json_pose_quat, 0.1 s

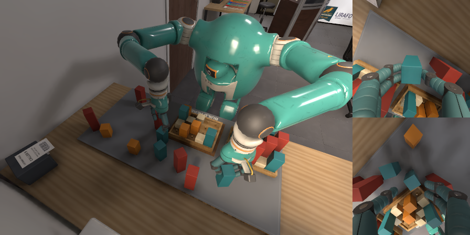R 548 -100 916, -1 0 -100, -58 -82 1, 54, tips 0 -36 145, 12 35 147, -12 35 147. L 618 193 922, 0 1 -100, 53 -85 -1, 33, tips 0 25 145, 12 -25 146, -12 -25 146. Base. Camera 900 151 1406, -61 -31 -73, -48 88 2
{"right": {"position": [0.548, -0.100, 0.916], "rotation": [0.002, 0.953, -0.304, -0.004], "gripper": 0.054, "thumb": [0.000, -0.036, 0.145], "index": [0.012, 0.035, 0.147], "middle": [-0.012, 0.035, 0.147]}, "left": {"position": [0.618, 0.193, 0.922], "rotation": [0.005, -0.961, -0.276, 0.001], "gripper": 0.033, "thumb": [0.000, 0.025, 0.145], "index": [0.012, -0.025, 0.146], "middle": [-0.012, -0.025, 0.146]}, "base": [0.000, 0.000, 0.000]}

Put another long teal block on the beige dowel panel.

{"right": {"position": [0.567, -0.117, 0.912], "rotation": [-0.001, 0.928, -0.373, 0.000], "gripper": 0.055}, "left": {"position": [0.588, 0.157, 0.944], "rotation": [0.004, -0.971, -0.239, 0.002], "gripper": 0.018, "thumb": [0.000, 0.009, 0.140], "index": [0.012, -0.012, 0.143], "middle": [-0.012, -0.012, 0.142]}}
